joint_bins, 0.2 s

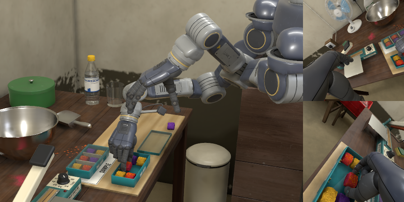R joints 36 42 -69 76 67 -68 -53, 498 -71 35, 2 0 -100, 22 97 0, 21, tips 15 21 124, 14 69 125, 7 45 62, -10 42 56, -22 42 51. L joints -70 79 56 127 -71 -100 -45, 402 136 326, 0 0 -100, -100 0 0, 96, tips 15 12 123, 21 -106 124, 4 -106 125, -13 -107 122, -28 -104 102. Torso joints 621. Camera 340 1257 793, 6 -93 -37, -100 -7 2

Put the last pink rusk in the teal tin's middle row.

127 127 128 126 128 129 127 15 127 127 127 128 128 128 128 128 128 127 129 127 128 128 128 128 128 128 128 128 128 128 255 128 128 128 128 128 128 128 128 128 128 128 128 128 128 128 128
